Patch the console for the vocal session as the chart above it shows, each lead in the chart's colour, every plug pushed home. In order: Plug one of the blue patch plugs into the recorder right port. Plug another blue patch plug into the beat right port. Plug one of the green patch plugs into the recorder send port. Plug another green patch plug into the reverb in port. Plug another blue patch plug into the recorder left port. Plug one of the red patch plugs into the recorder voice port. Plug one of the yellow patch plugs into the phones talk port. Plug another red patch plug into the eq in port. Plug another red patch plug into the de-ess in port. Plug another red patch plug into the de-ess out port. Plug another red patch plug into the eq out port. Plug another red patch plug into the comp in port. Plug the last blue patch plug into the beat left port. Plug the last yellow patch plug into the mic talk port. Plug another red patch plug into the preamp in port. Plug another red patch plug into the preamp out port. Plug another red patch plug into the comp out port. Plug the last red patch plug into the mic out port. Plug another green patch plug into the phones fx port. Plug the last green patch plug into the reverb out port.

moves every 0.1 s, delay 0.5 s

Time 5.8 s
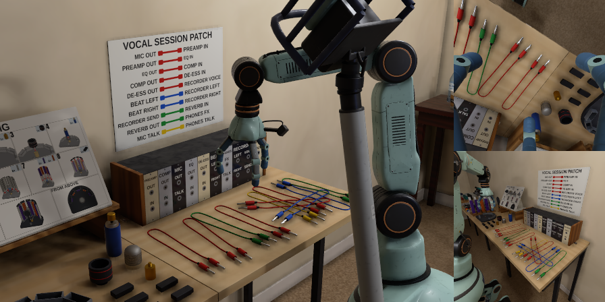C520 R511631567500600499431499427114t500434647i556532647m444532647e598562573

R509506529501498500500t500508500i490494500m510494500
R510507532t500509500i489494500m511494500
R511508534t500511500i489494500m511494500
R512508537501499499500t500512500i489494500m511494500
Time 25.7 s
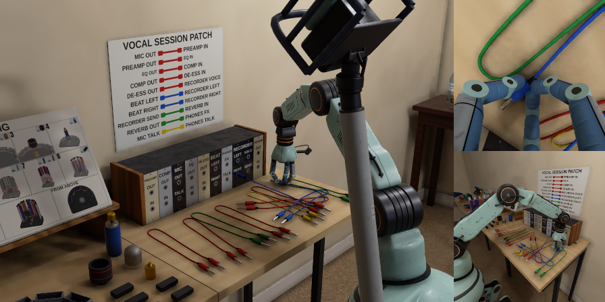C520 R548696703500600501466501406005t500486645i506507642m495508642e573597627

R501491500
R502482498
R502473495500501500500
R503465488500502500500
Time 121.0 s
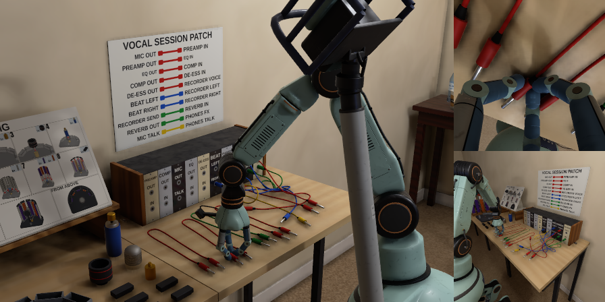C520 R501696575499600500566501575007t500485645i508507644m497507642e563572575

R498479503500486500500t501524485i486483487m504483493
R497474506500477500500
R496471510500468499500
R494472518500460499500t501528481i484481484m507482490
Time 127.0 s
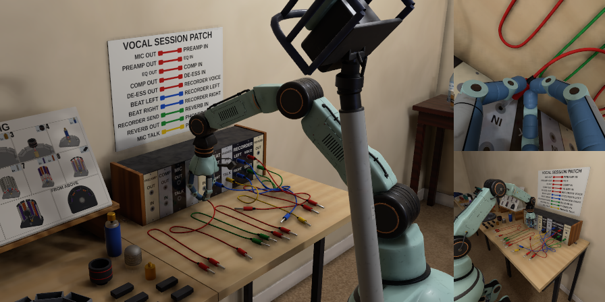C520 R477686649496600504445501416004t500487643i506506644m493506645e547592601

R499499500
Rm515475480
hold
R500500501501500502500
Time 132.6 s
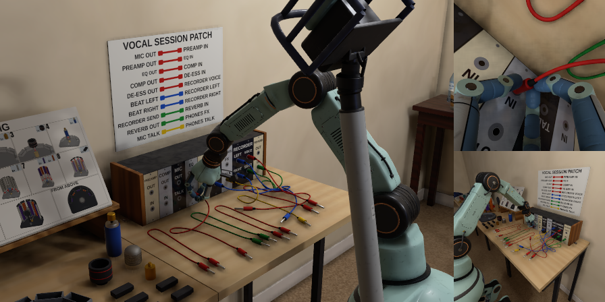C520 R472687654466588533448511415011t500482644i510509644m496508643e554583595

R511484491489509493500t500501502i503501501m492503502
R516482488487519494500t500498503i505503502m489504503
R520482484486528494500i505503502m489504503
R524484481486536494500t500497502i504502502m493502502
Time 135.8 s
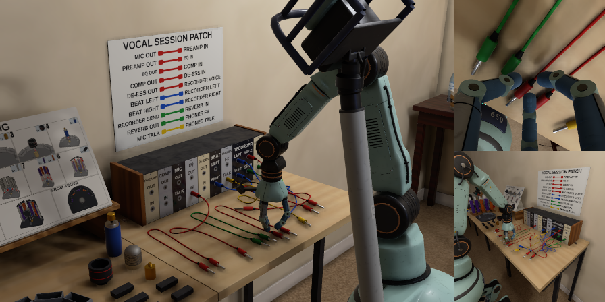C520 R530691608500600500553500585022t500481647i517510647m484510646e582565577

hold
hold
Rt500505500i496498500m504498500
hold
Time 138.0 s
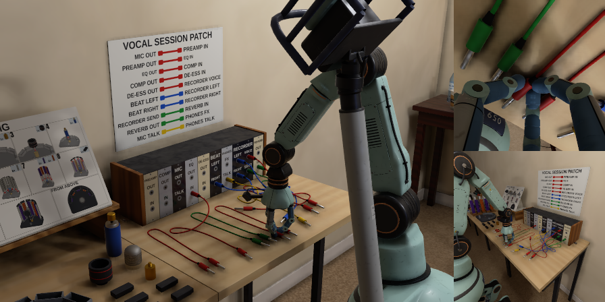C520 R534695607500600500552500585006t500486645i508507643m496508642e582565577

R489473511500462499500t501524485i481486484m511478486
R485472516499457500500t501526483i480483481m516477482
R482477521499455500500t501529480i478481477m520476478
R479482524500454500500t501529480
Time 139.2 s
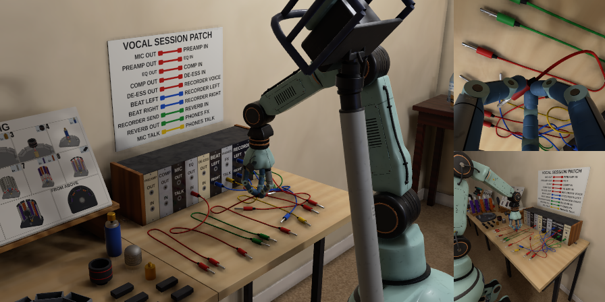C520 R518671625500600500422500563005t500487644i504508643m493507644e578567581

R477512527501453501500
R477514525501455501500
R479515522500459500500
R482514519500465500500t500526483i482478478m518476479
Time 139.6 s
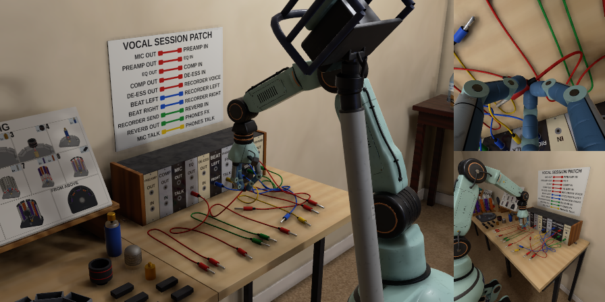C520 R507672637501600499400501500005t500487644i503508643m492506644e567574590

R485513516501474501500
R487512513501483501500
R490510510501491500500
R492509508500497500500i483477478m517476480
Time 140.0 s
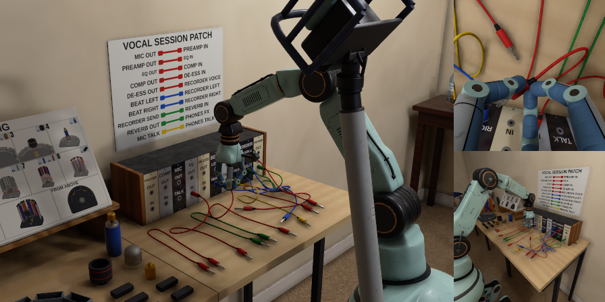C520 R497678648500600499423500436005t500487644i503508643m492506644e558583599

R495506505
R497503503
hold
R500501500
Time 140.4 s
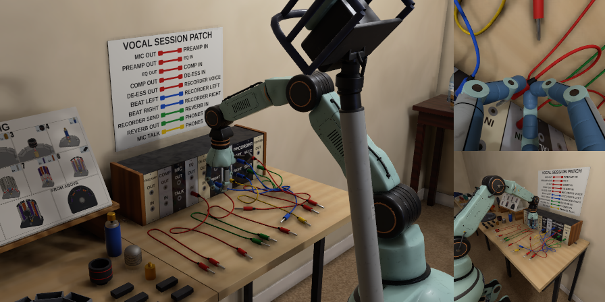C520 R491683655500600500449500414005t500487644i503508643m492506644e552590603

hold
Ri484476478m516476481
hold
R500500500500499500500
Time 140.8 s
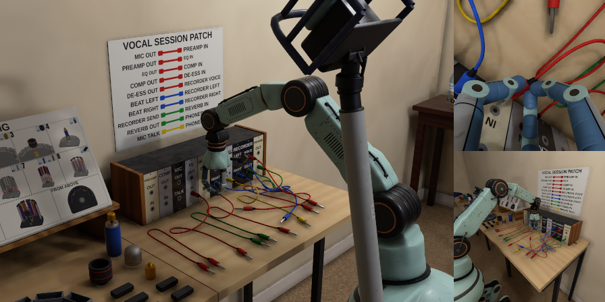C520 R489686657500600500450500413005t500487644i503508643m492506644e551592605

R498500502500496500500
R497501504501493500500
R497501504501493501500t500526484i485475479m515476482
R496500504500496501500
R496500504
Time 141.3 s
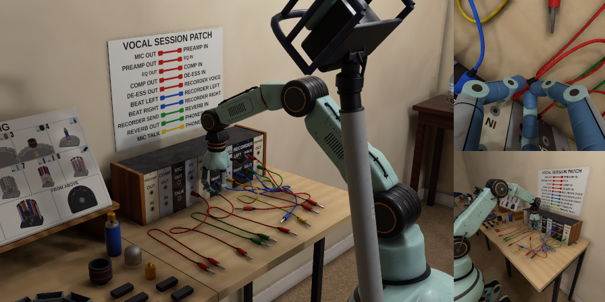C520 R489686657500600500450500413005t500487644i503507643m492506644e551592605

R496501504
R496500504502500501500
R497499503503500503500i486474478m514476483
R498499502503500503500
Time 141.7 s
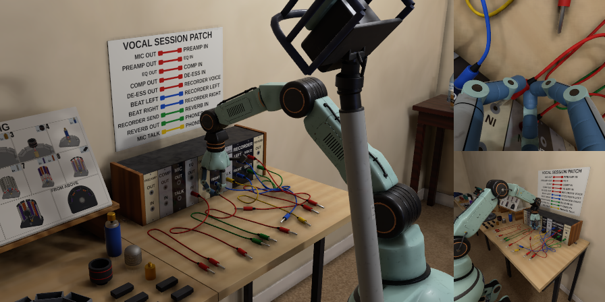C520 R488686659499600501458500409005t500487644i503507643m492506644e550593606

R499500501
hold
hold
R498499501504500505500
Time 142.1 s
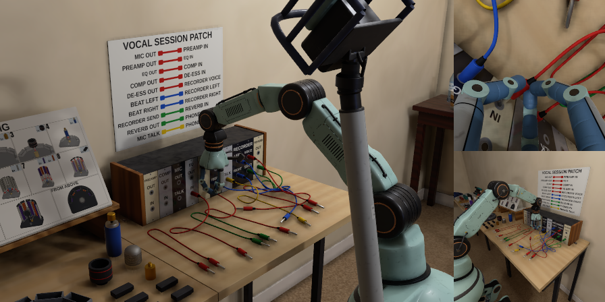C520 R486686660498600502458501409005t500486645i503507643m492506644e550593606

R497499503508499509500
R496498504510499511500
R496499504509500510500t500520488i487481483m514484487
R496503503506500506500t500503499i495500499m503497498
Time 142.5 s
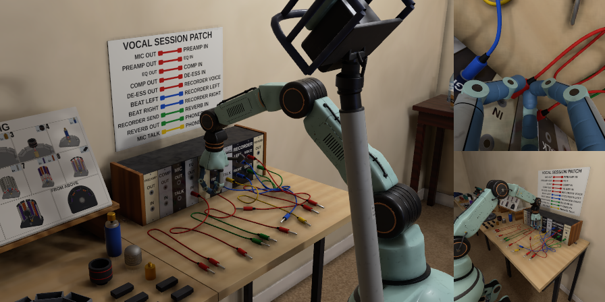C520 R486686661496600504458502409005t500486645i504507643m492505644e550593606

Rt500492503i507511506m491508504
Ri510509506m491509504
Ri509509505
R500503500m497505502
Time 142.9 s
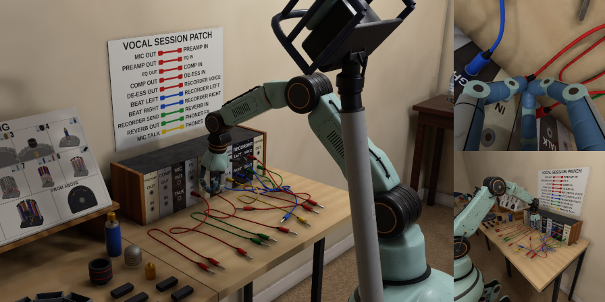C520 R484684662484598515458507409000t500490643i505498639m493498642e555586601

R500503500500501500500i509509506
R501504499501503503500i511510507
R501505498503505506500i512511507
R501506498503505507500i514512508
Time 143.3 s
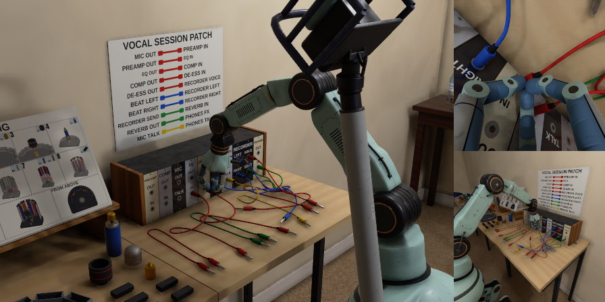C520 R484685663481596519458509410008t500484646i506501640m487506645e555586601

R501507497504505507500i516513509
R502508497506504508500i518515510
R502509497507501508500t500504500i512508509m504498500
R501509497504500505500i508505507
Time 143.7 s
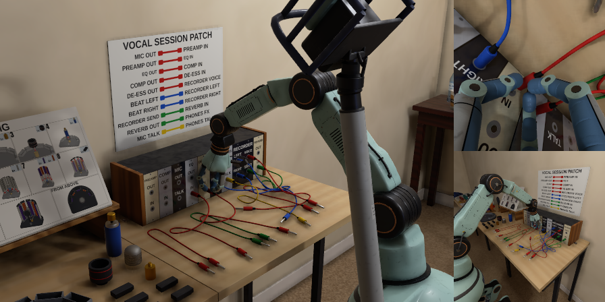C520 R484685663478595521455509411012t500482646i506503640m485509646e557584600

Rt500504500i507504507m504497500
R499507500500500500500t500504500i507504507m504497500
Rt500504501m504497500
Rt500499500i507504507m505497500
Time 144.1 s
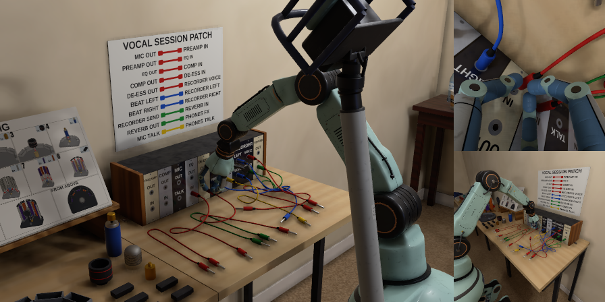C520 R484685662468590531449511415011t500482646i505503640m485509646e560580597

Rm506497500
Ri506504507m506497499
Ri505504507
Rt500506498i504503504m511494494
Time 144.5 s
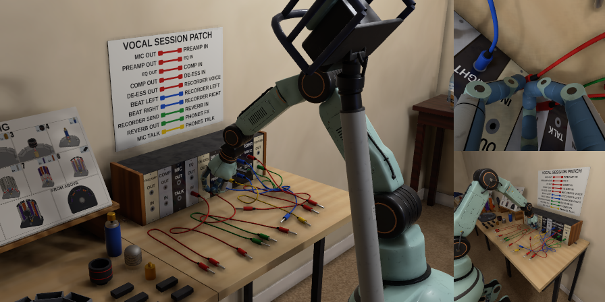C520 R485685662465588533448511415002t500487647i501501639m489506647e561580596

Rt500518491i491497494m525486482
Rt500527483i481491482m536480467
Rt500524485i483492486m532481472
Rt500519490i489494492m526482479
R499504500t500514493i495497498m516482486
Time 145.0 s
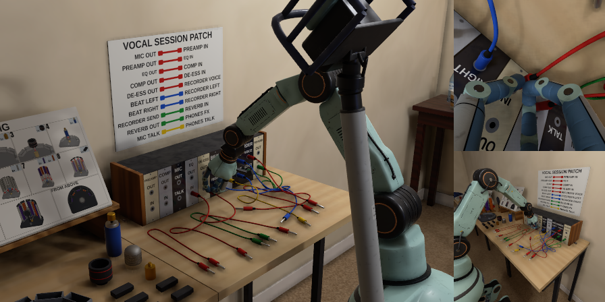C520 R485685661465588533448511415002t500486647i500498641m491505649e561580596

R498505501t500510495i507502506m511482489
R496505502i507503506m511482488
R494505505t500507497i510505507m506484492
R491505507t500503499i514507510m500487497
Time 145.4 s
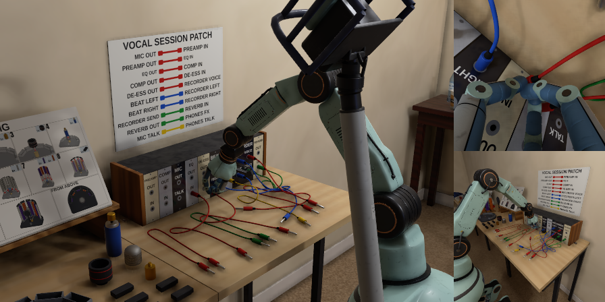C520 R484686662465588533448511415005t500491644i488495632m503509645e560580596

R489505508t500501500i515507510m496487499
R489505509
R493506506t500503499m499490498
Rt500503499
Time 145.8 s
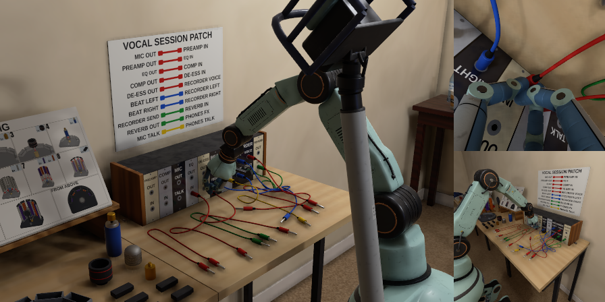C520 R484686663466588533448511415005t500491644i489495633m505510644e560581597

Rm501490497
hold
Rt500502499i508504506m501493498
R499506501t500501500i503501503m500497500
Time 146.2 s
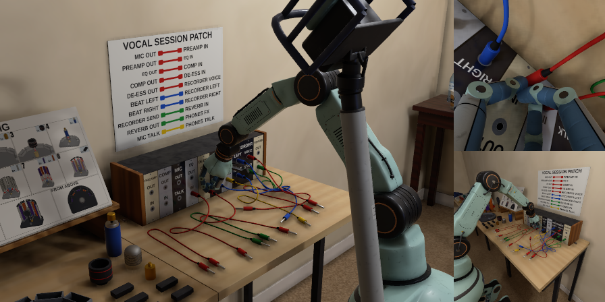C520 R481685665466588533448511415002t500489645i493497635m502509645e558583598

R501505498t500499500i501501500m499501500
R507504492t500497500i503502501m497502500
R512502487t500495500i506503501m496502499
R510500490t500491500i515508507m485504500
R504499496t500491501i517509509m486504501
Rt500495501i516509509m490502501
Rt500502501i517509509m494497501
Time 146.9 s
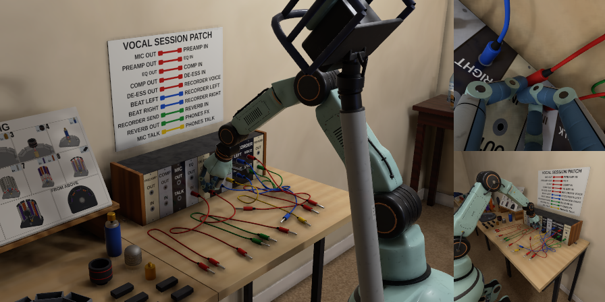C520 R481685665465588533448511415004t500488645i492497635m500510646e559581598

Ri519510509
R500505499501501501500i521511510
R500507499502501502500i523512510
R500510499i525514510
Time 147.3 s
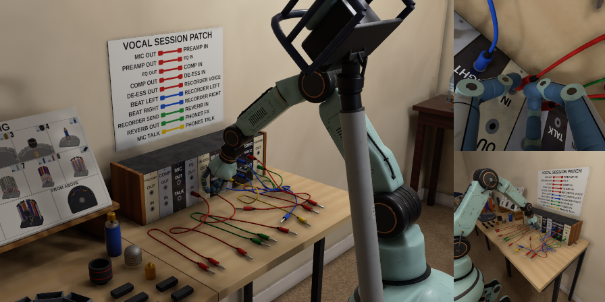C520 R485685662465588533448511415013t500478646i503502639m488514646e561580596

R500512499500500500500t500505500i514508510m503497501
Ri509505508m503497500
Rt500505500i508505508m504497500
Rt500501500i509505509m505497500
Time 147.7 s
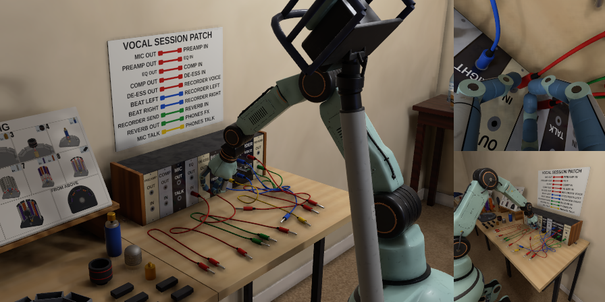C520 R485685662464587534448512416014t500481647i506503640m484510646e561579595

Ri508505509
Rm505497500
Ri508504508m506497499
Ri508504508m506497499
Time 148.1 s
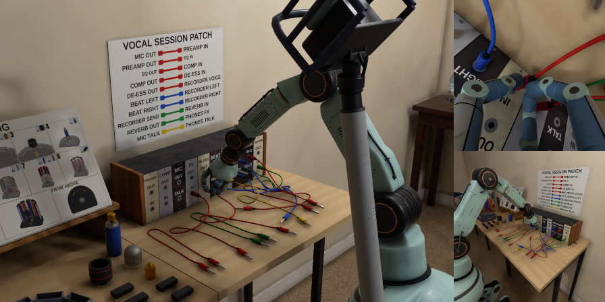C520 R485686661464586535447512416007t500484647i502501638m486508647e561579595

Ri507505508m507496499
Ri507505508
Ri507505508
Ri507505507
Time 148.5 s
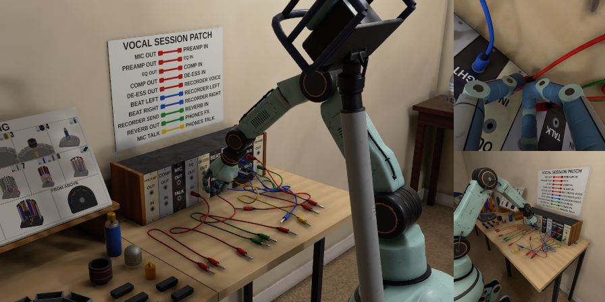C520 R485686661464586535447512416004t500484647i499499639m490506648e561579595

Ri506505507
Rt500508497i504504504m513492493
hold
hold
Rm511491493
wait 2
R496506504498500498500
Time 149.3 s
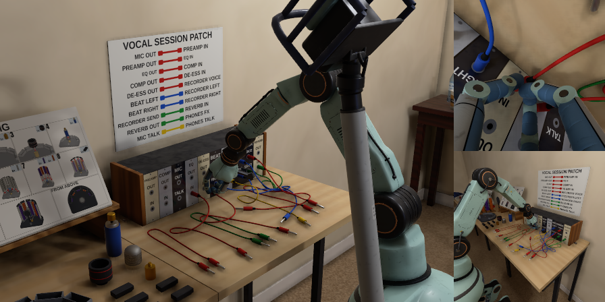C520 R485686661464586535447512416004t500485647i496496639m493506649e561579595

R494505506496500496500m509490493
R493505507
R493506507m506488495
R493506507
R492506507t500507497i505505505m503487496
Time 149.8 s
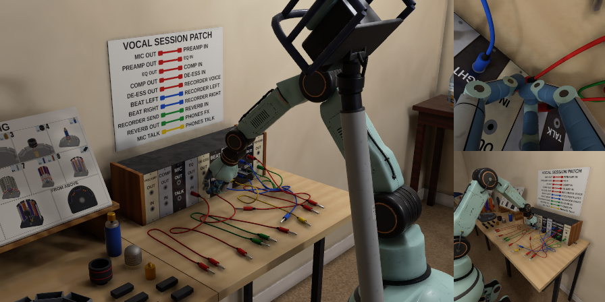C520 R485686661464586535447512416003t500485647i496496638m494506649e561580596

R492506508
R492506507t501508496
R494506505
hold
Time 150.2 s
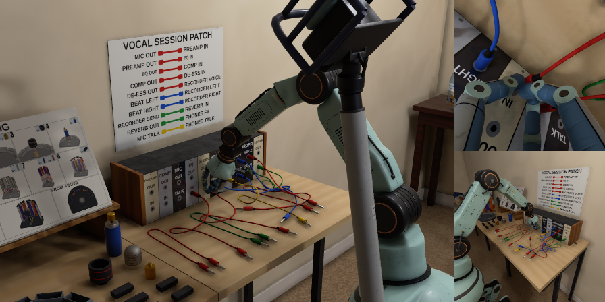C520 R483686663466588533448511416003t500485647i496496638m498508647e559581597

hold
R499502501t501506498i504504504m503494498
R501497499t500502499i501501501m500497499
R503492497t500499500i501500500m499500500
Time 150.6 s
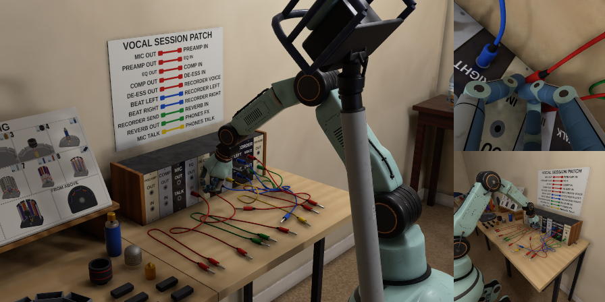C520 R481686665467588533448511416003t500485647i496496638m499508647e558583599

R506489495t500497500i503501500m497501500
R509493492t500493500i514508505m486505500
R510500491t500497500i517511507m487504500
R506506493i516511507m488501500
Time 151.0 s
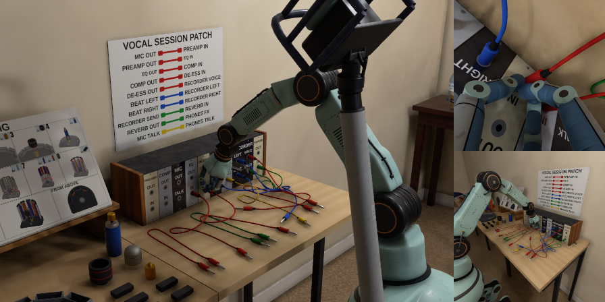C520 R481685665467588533448511416003t500485647i496497639m499509647e558582598

R502509497i510507504m494499500
R500508500m497498500
R500506501i504502502
Ri504502502
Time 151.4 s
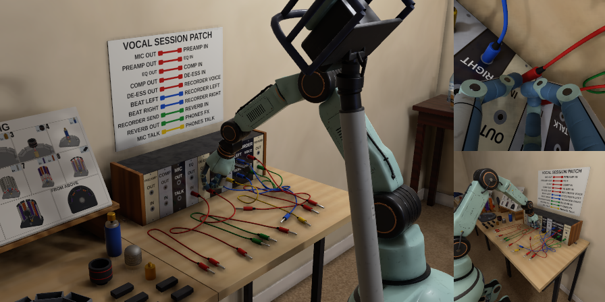C520 R485683662466588533448511415012t500480647i506502642m490512647e561579595

R500502500i503501501
Ri501500500
hold
R500499500500499500500i499500500
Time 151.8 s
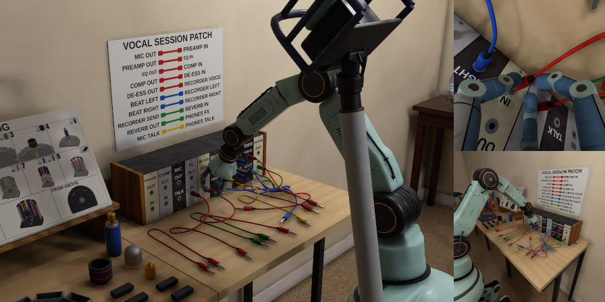C520 R485686661467588532448511415021t500481647i515509646m484510647e561580596

R501499500502498502500
R501500500504498504500
R501502499
R500504500
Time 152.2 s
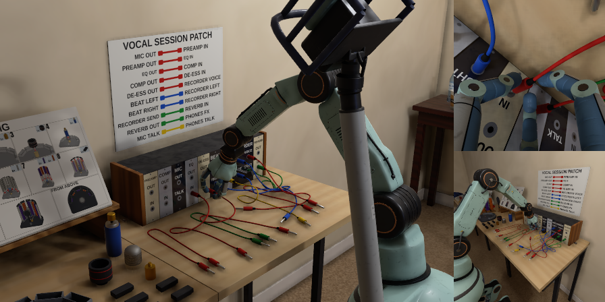C520 R485686661467588532448511415023t500481647i518510647m484510647e561580596

R500504500
hold
R500500500
Rt500505500i495497500m505497500
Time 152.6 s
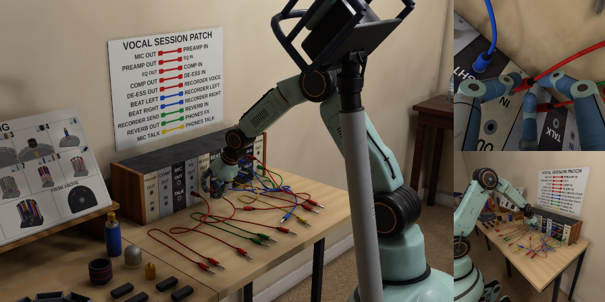C520 R485686661463586535449513415023t500481647i517510647m484510647e562579596

hold
Rt500505500i495497500m505497500
Rt500500499i495497499m505496499
Ri494496499m501499499
Ri494496499m500499499
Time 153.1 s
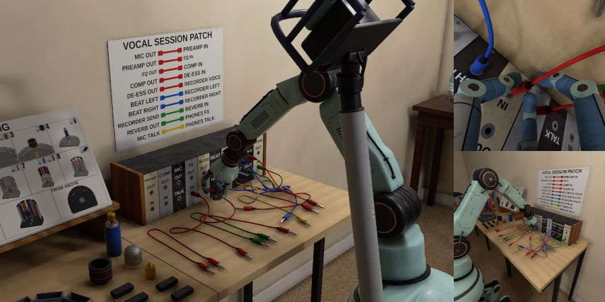C520 R485687661463586535449513415022t500481647i517510647m484510647e561579596

Rt500502500i498499499m502498499
Rt500513494i486492490m516490491
Rt500524487i474485478m529483479
Rt500531480i467480468m535479468
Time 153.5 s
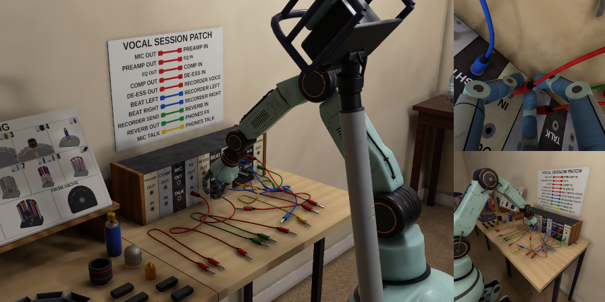C520 R485687661463586535449513415014t500483647i512507647m488507647e561579596

Ri470481471m531479470
Rt500524486i476485479m524482478
Ri476485480m524482479
Rt500526484i473483476m526481475
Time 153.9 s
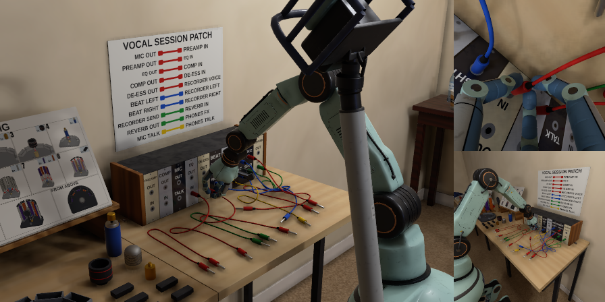C520 R485687661463586535449513415008t500484646i507505645m492507646e561579596

Ri474484477m526481476
Rt500524486i476485480m524482479
R499498500498500498500t500526484i473483476m526481475
R498497501497501497500t500529481i471482472m529479471
R496498502498501498500
R495498504
R493498506500500500500
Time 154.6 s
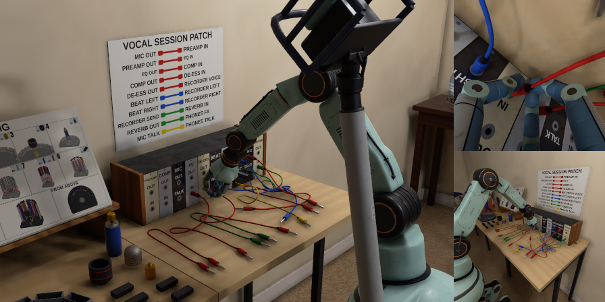C520 R485687661463586535449513415005t500485646i505504644m495507645e561579596

R491498508
R489498509
R488497509
R487497510
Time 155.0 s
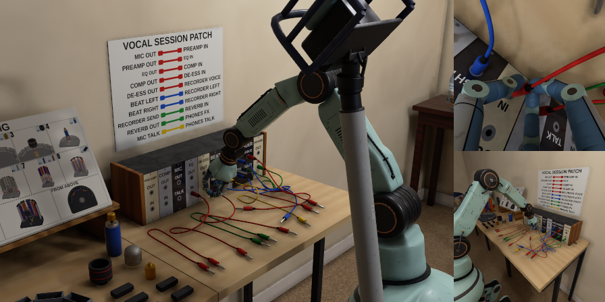C520 R485687661466588532449511415004t500485646i506504644m496507644e560580597

R486497511
R489497509
hold
hold
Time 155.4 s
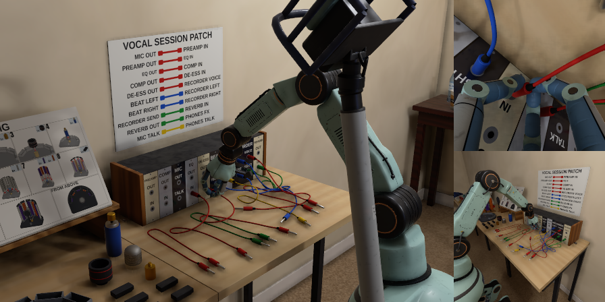C520 R484687663467589532448511415005t500486645i507505645m497508644e559582598

R496497502
R499497499t500527483m527480473
R500497499t500521488i477486481m520484482
R499497499t500507496i495496495m503495495
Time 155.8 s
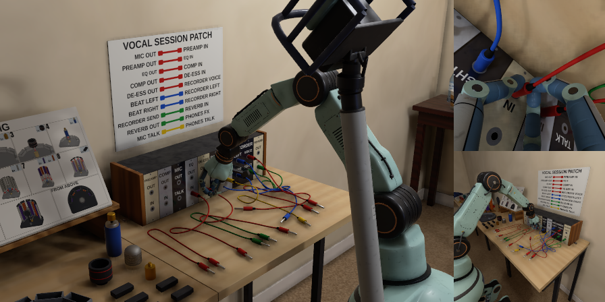C520 R482688665467589532448511415005t500486645i507505645m497508644e558583599

Rt500496501i509504502m489502502
Rt500495501i511505502m487503502
Rt500496501i511505502m487503503
Rm492501501
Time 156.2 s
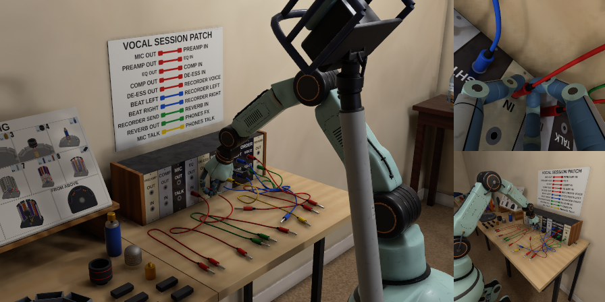C520 R482688664466588532448511415005t500485645i507505645m497508644e558582598

Ri502501500m498499500
Rt500501500i499499500
Rt500501500
hold
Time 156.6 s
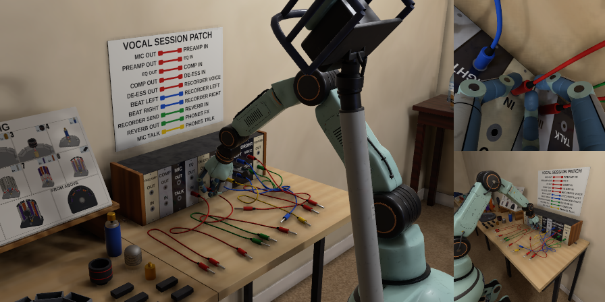C520 R482687664466588533448512415021t500480646i516509646m485511646e558582598

hold
R502495499495500495500
R505488497490499489500
R510480494486496484500
R518473491484492480500
R529471488485486480500
